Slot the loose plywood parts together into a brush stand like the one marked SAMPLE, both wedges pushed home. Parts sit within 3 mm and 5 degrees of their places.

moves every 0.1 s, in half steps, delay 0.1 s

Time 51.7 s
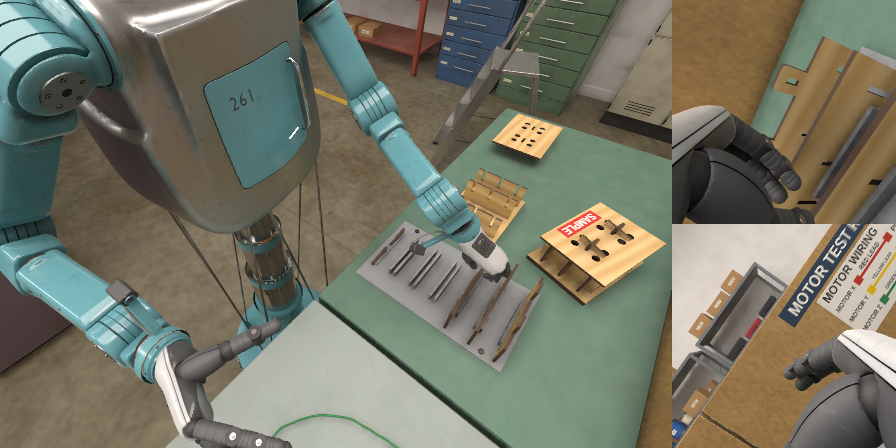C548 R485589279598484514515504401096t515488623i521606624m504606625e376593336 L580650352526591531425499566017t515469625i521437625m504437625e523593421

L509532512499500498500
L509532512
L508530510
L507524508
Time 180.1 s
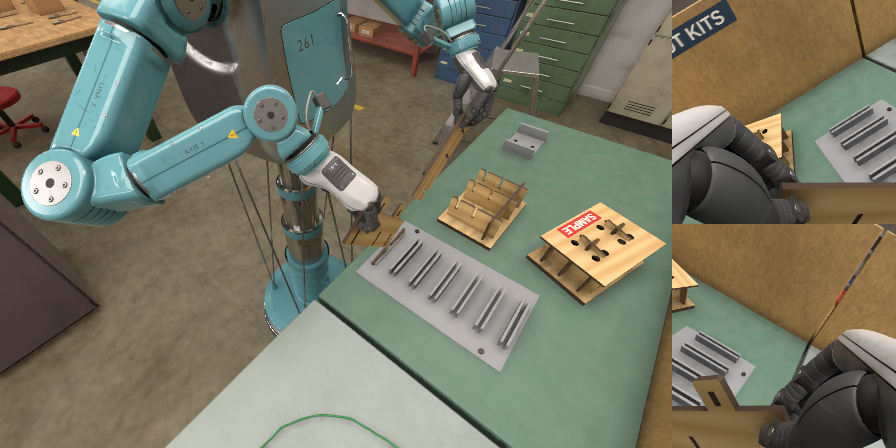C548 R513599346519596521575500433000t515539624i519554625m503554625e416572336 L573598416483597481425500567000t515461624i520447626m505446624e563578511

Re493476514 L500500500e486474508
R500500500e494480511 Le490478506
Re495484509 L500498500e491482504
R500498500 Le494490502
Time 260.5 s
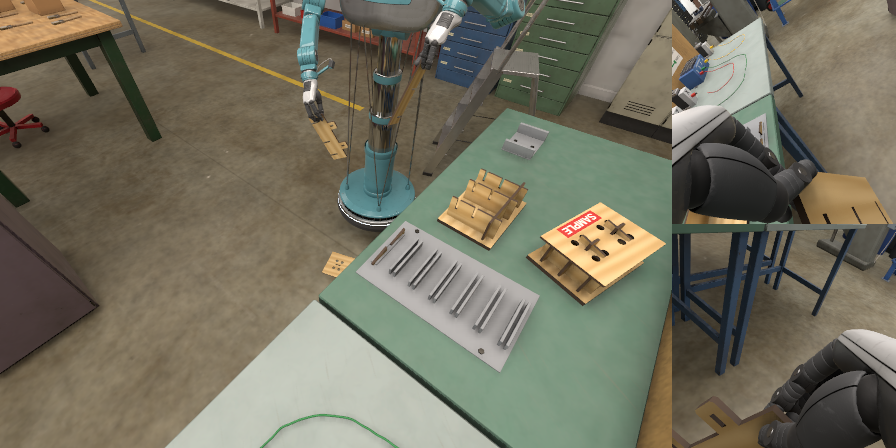C548 R487667544536592488460503408001t515539624i521554625m504555625e482592638 L569600498485599507547501588000t539443616i520457622m504456620e641582556

L560478490497512499500
L568486488496512497500
L574492487496512497500
L577494488496514497500
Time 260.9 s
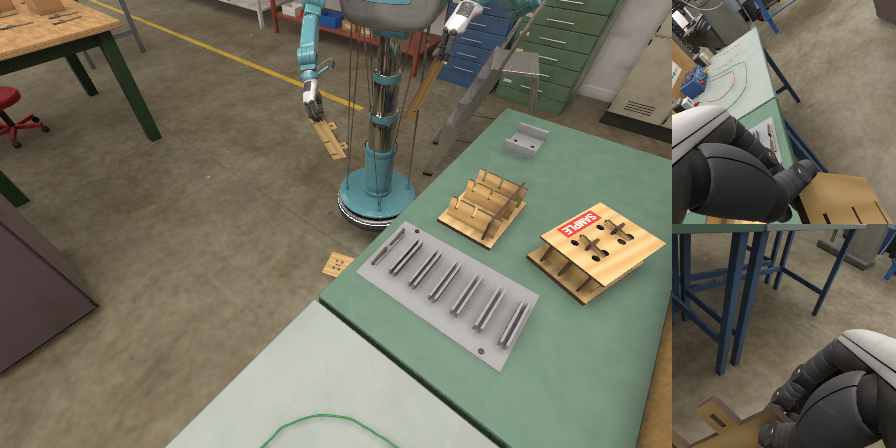C548 R487667544536592488460503408001t515539624i521554625m504555625e482592638 L581595495487599506553502585000t539443616i520457622m504456620e652577556

L579496487495514498500
L579496487495514498500
L579496487496514497500e535478525
L579496487496514497500
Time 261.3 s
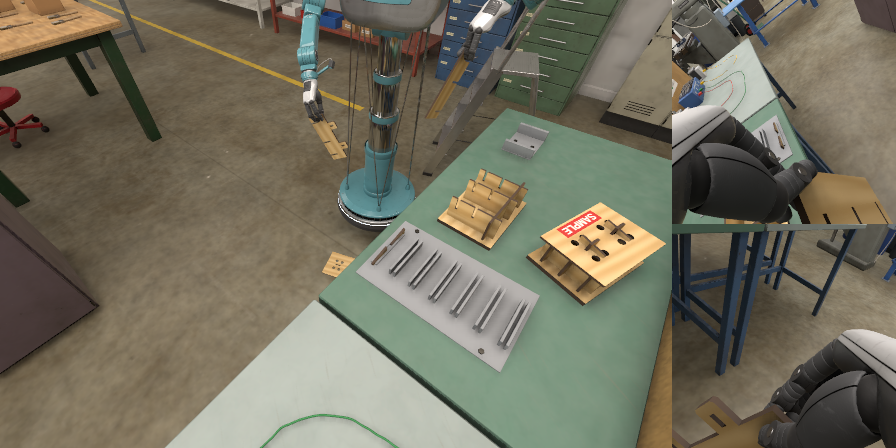C548 R487667544536592488460503408001t515539624i521554625m504555625e482592638 L598594492488599504562504579000t539443616i520457622m504456620e663570562

L576496486496514497500
Rm501493497 L577496488496514497500
L579496487496514497500
L579496487496514497500
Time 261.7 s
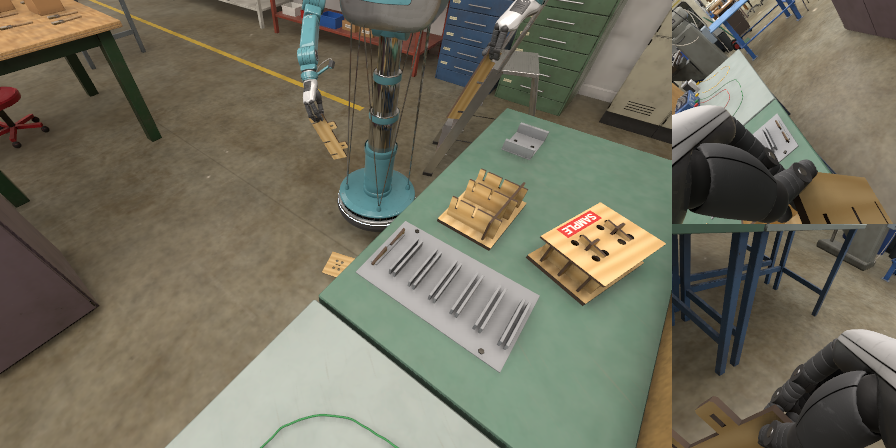C548 R487667544536592488460503408000t515539624i521554625m504554625e482593639 L614593490490599502570506571000t539443616i520457622m504456620e668566566

L577496488495514496500
L577496488495514496500
L577498488496514497500
L579496487496514497500
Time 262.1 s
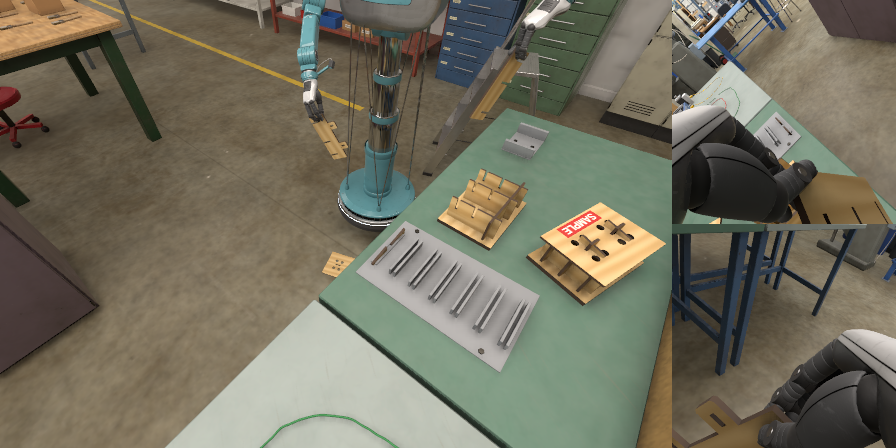C548 R487667544536592488460503408000t515539624i521554625m504554625e482593639 L631592487492600499577506564000t539443616i520457622m504456620e671563567

L579496487496514497500
L577496488495514496500
L576496486495514496500
L576496486496514497500
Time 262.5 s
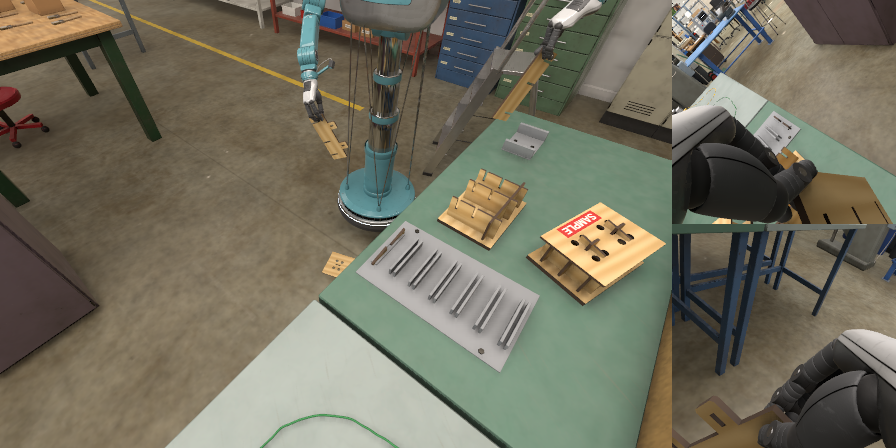C548 R487667544536592488460503408000t515539624i521554625m504554625e482593639 L648592484493600497583507555000t539443616i520457622m504456620e672559565

L572496488496514497500
L566496489496512497500
L550496492496508497500
L529498496498506496500
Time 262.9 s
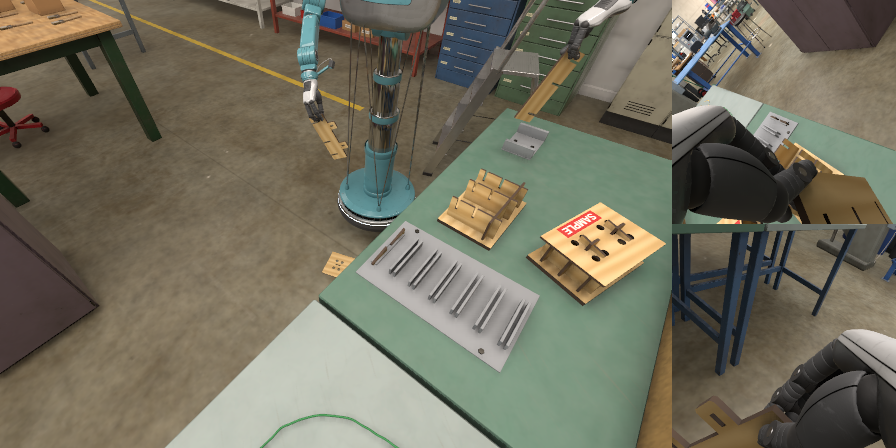C548 R487667544536592488460503408000t515539624i521554625m504554625e482593639 L663591482494600495588508546000t539443616i520457622m504456620e674554560

L513500498
L504500500
hold
hold
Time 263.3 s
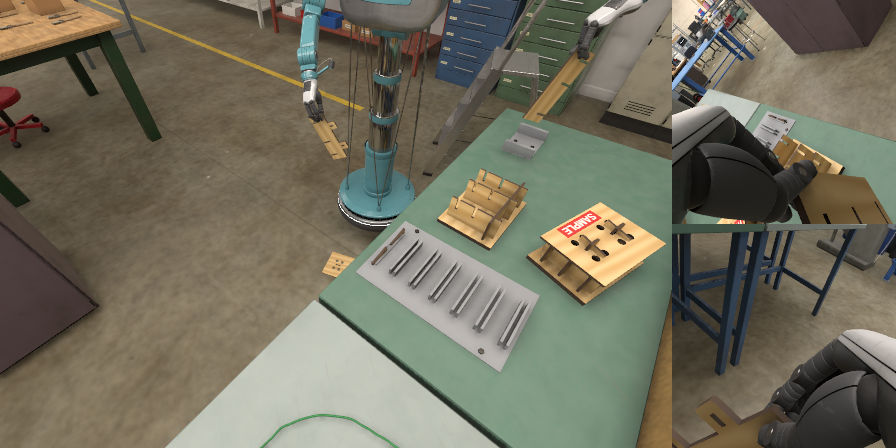C548 R487667544536592488460503408000t515539624i521554625m504554625e482593639 L667591481496600494590507544000t539443616i520457622m504456620e674552558

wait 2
B500497500
B501491501
L498498501 B501482502
B502472503
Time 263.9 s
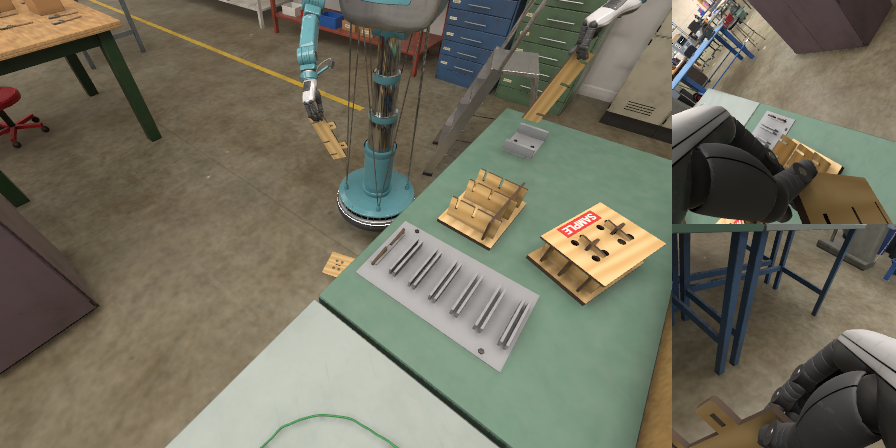C548 R486667544536592488460503408000t515539624i521554625m504554625e481593639 L667591481496600494590507544000t539443616i520457622m504456620e672552559

B503463503
B504455504
B504449505
B505443506
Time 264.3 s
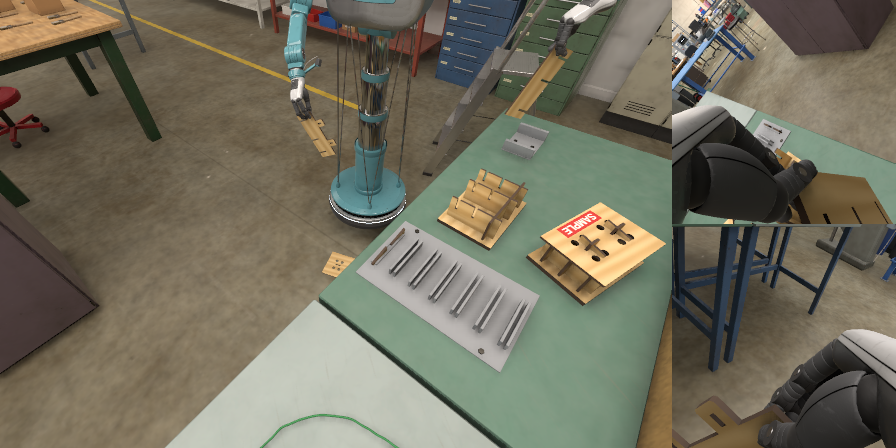C548 R472667550536592488461503408000t515539624i521554625m504554625e466593644 L653591488496600494589507545000t539443616i520457622m504456620e659552566

B505438506
B505435506
B506433507
B506432507
